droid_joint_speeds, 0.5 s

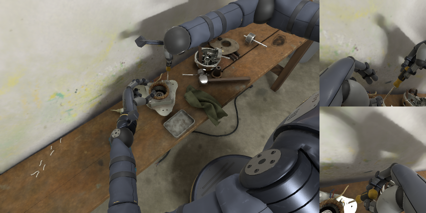R joints 79 4 -85 86 43 -113 118, 556 15 194, 6 -1 -100, 72 -69 5, 15, tips 15 31 124, 24 61 125, 6 60 125, -10 42 58, -22 41 52. L joints 24 52 -48 95 164 -21 -46, 536 135 145, 4 -96 -29, -97 4 -26, 31, tips 15 -24 124, 23 -70 125, 6 -70 125, -9 -40 66, -21 -39 60. Torso joints 628. Base. Camera 137 405 783, 41 -33 -85, -66 -75 -3

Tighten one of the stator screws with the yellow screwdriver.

[0.20, -0.16, -0.22, -0.32, 0.47, -0.04, 0.56, 0.99, 0.000, 0.000, 0.000, 0.000, 0.000, 0.000, 0.000, 0.000, 0.000, 0.000, 0.000, 0.000, 0.000, 0.000, 0.000, -0.13, -0.42, 0.15, 0.00, -0.27, 0.30, 0.50, 0.67, 0.000, 0.000, 0.000, 0.000, 0.000, 0.000, 0.000, 0.000, 0.000, 0.000, 0.000, 0.000, 0.000, 0.000, 0.000, 0.001, 0.000, 0.000, 0.000]
